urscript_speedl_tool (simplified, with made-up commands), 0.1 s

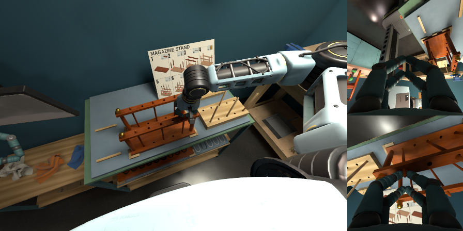R 47 459 325, -7 97 24, -99 -5 -9, 4, tips 19 -10 131, 19 10 132, -19 7 130, -19 -5 130. L -448 369 105, 59 79 -14, 24 0 97, 0, tips 19 8 130, 19 -5 131, -19 -7 130, -19 6 130. Base. Head -16 57. Camera 1472, 0 84 55, 100 0 0

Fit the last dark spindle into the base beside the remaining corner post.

right: speedl(in_tool([0.000, 0.000, 0.000, 0.00, 0.00, 0.00]), a=5)
right: rq_move(255)
right: set_thumb([0.000, -0.021, 0.004])
right: set_index([0.000, 0.030, 0.009])
right: set_middle([0.000, 0.015, 0.006])
right: set_ring([0.000, -0.018, 0.006])
left: speedl(in_tool([0.000, 0.000, 0.000, 0.00, 0.00, 0.00]), a=5)
left: rq_move(255)
left: set_thumb([0.000, 0.000, 0.000])
left: set_index([0.000, 0.000, 0.000])
left: set_middle([0.000, 0.000, 0.000])
left: set_ring([0.000, 0.000, 0.000])
set_base([0.000, 0.000, 0.00])
set_head([0.00, 0.00])
